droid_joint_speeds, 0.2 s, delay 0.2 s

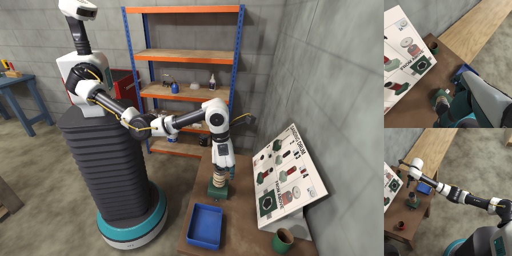R joints 55 31 59 15 -103 87, 577 -505 236, 32 47 -82, -11 -84 -53, 72, tips 15 -12 123, 16 106 124, 6 44 74, -10 40 66, -21 39 60. Torso joints 411. Base. Camera 355 -982 717, 13 83 -54, 99 -16 -1

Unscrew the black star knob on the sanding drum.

[0.17, -0.31, -0.44, -0.76, -0.08, 0.20, 0.25, 0.000, 0.000, 0.000, 0.000, 0.000, 0.000, 0.000, 0.000, 0.000, 0.000, 0.000, 0.000, 0.000, 0.000, 0.000, 0.000, 0.000, 0.000, 0.00]
